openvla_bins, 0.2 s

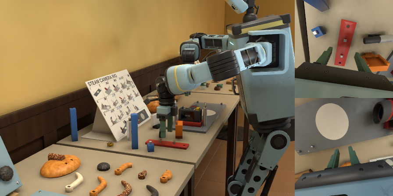R 226 -27 1907, 1 98 21, -39 20 -90, 29. L 83 145 1455, 2 97 23, 40 -22 89, 70. Base. Camera 1376, -2 -97 -22

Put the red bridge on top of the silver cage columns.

128 128 128 128 128 128 67 129 136 129 128 126 128 162 128 128 128
